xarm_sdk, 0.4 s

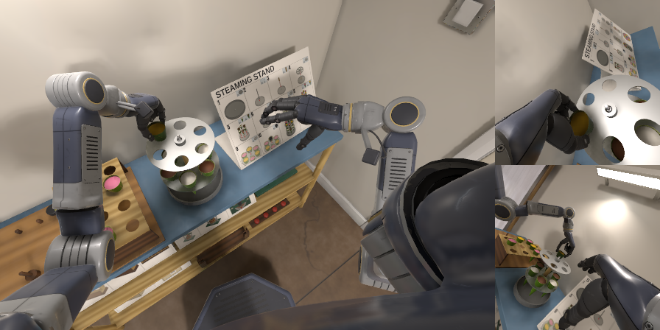R 410 -231 313, 35 45 -82, 50 65 57, 96, tips 15 -12 123, 21 106 124, 4 106 125, -13 107 122, -28 104 102. L 588 64 256, -1 0 -100, -79 61 1, 29, tips 15 -15 125, 15 -74 126, 6 -44 69, -10 -41 61, -22 -40 55. Base. Camera 99 -25 734, 51 -19 -84, -34 -94 0
right.set_servo_cartesian([409.7, -230.6, 312.7, 145.0, 0.0, 142.3])
right.set_gripper_position(850)
right.move_thumb(14.9, -12.0, 123.1)
right.move_index(21.1, 105.7, 124.2)
right.move_middle(4.0, 106.3, 125.3)
right.move_ring(-12.5, 106.7, 121.6)
right.move_little(-28.1, 104.4, 102.2)
left.set_servo_cartesian([587.8, 64.3, 255.6, 179.4, -0.2, -127.6])
left.set_gripper_position(257)
left.move_thumb(14.6, -15.1, 124.5)
left.move_index(14.8, -74.4, 125.6)
left.move_middle(6.0, -43.8, 68.6)
left.move_ring(-10.1, -41.0, 61.0)
left.move_little(-21.8, -40.2, 55.1)
base.move(0.0, 0.0, 0.0)

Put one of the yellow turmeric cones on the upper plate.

right.set_servo_cartesian([409.8, -230.6, 312.6, 145.0, 0.0, 142.3])
left.set_servo_cartesian([587.2, 64.3, 254.6, 179.5, -0.2, -127.6])
left.set_gripper_position(231)
left.move_thumb(14.6, -16.1, 124.5)
left.move_index(14.8, -73.4, 125.6)
left.move_middle(6.0, -43.8, 69.2)
left.move_ring(-10.2, -41.0, 60.9)
left.move_little(-21.4, -40.3, 55.0)
